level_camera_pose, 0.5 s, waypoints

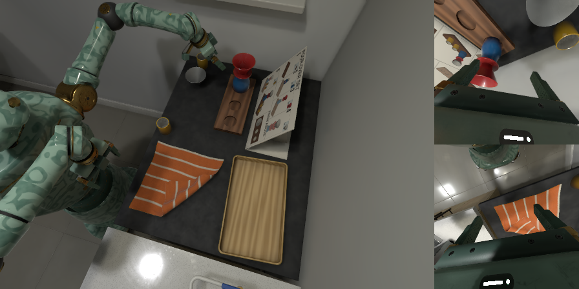R -376 720 256, 0 100 0, 38 0 92, 110. L -14 733 758, 47 87 18, -38 1 93, 110. Base. Camera 925, -2 90 43, 100 2 0
R406680314500600500538500592110 L497683439547587518462501593110 B500500500

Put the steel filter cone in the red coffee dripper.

L470706443546587518462500593110
